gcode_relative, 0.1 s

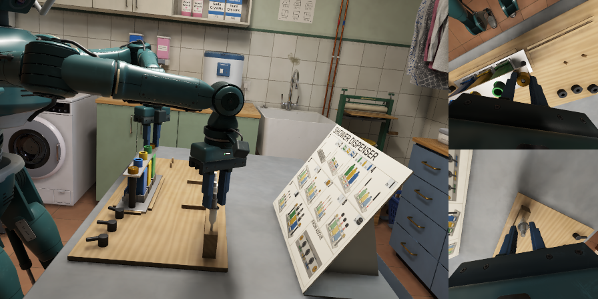R 614 -306 136, 0 0 -100, -79 -61 0, 26. L 411 116 128, 0 -1 -100, 61 79 0, 26. Base. Camera 590 -981 426, 5 96 -26, 99 -2 10

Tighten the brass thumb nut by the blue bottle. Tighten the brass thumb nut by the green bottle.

T1 G91 G1 X0.1 Y0.2 Z-0.5
T2 G91 G1 X0.0 Y0.0 Z0.0 A0.0 B0.0 C-0.4 S0.0
